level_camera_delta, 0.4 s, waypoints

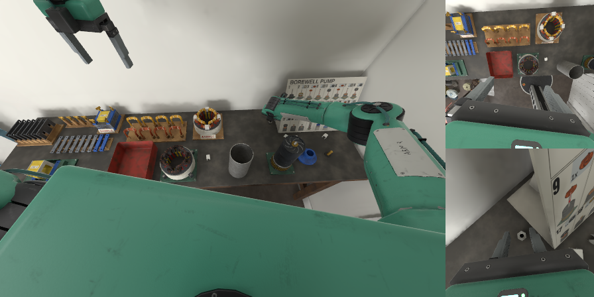R 301 690 622, 27 86 44, 86 -1 -51, 42. L -307 222 399, 0 100 0, 98 0 -18, 110. Base. Camera 747, 0 87 50, 100 0 0

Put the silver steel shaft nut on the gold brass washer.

R502538498 L500500500500500500500 B500500500
